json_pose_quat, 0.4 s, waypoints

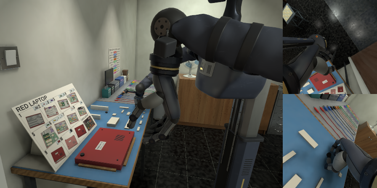R 376 -580 3, 0 0 -100, 1 -100 0, 15, tips 17 25 106, 17 68 107, 6 43 74, -10 40 66, -22 39 60. L 444 380 331, 62 -16 -77, 74 -21 64, 31, tips 15 -24 124, 21 -70 125, 4 -69 125, -12 -69 122, -28 -72 110. Base. Camera 484 724 522, -11 -95 -29, -99 10 4
{"right": {"position": [0.376, -0.580, 0.003], "rotation": [0.000, 1.000, 0.004, 0.001], "gripper": 0.015, "thumb": [0.017, 0.025, 0.106], "index": [0.017, 0.068, 0.107], "middle": [0.006, 0.043, 0.074], "ring": [-0.010, 0.040, 0.066], "little": [-0.022, 0.039, 0.060]}, "left": {"position": [0.444, 0.380, 0.331], "rotation": [0.269, 0.747, 0.570, 0.211], "gripper": 0.031, "thumb": [0.015, -0.024, 0.124], "index": [0.021, -0.070, 0.125], "middle": [0.004, -0.069, 0.125], "ring": [-0.012, -0.069, 0.122], "little": [-0.028, -0.072, 0.110]}, "base": [0.000, 0.000, 0.000]}

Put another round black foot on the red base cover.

{"right": {"position": [0.376, -0.580, -0.001], "rotation": [0.001, 1.000, 0.003, 0.002], "gripper": 0.014, "thumb": [0.017, 0.027, 0.106], "index": [0.017, 0.066, 0.107], "little": [-0.021, 0.039, 0.060]}, "left": {"ring": [-0.013, -0.069, 0.122], "little": [-0.028, -0.071, 0.109]}}
